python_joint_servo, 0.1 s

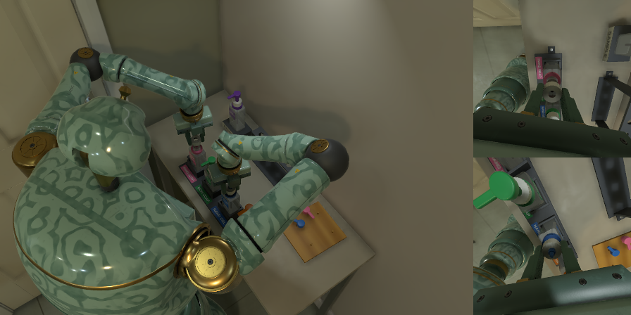R joints 111 21 -122 120 -110 70 -155, 356 -77 972, 1 1 -100, 78 -63 0, 31. L joints 98 30 -102 105 117 -94 155, 437 106 996, 0 0 -100, 78 -62 0, 31. Torso joints 375. Base. Camera -161 -427 2025, 48 31 -82, 53 -85 -1
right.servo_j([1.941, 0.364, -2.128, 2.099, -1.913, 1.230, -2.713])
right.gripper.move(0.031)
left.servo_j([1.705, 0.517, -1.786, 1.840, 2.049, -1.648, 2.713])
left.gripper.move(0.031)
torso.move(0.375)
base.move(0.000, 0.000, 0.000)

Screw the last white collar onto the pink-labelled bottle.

right.servo_j([1.939, 0.365, -2.129, 2.099, -1.916, 1.228, -2.710])
right.gripper.move(0.019)
left.servo_j([1.671, 0.514, -1.794, 1.829, 2.004, -1.625, 2.702])
left.gripper.move(0.019)
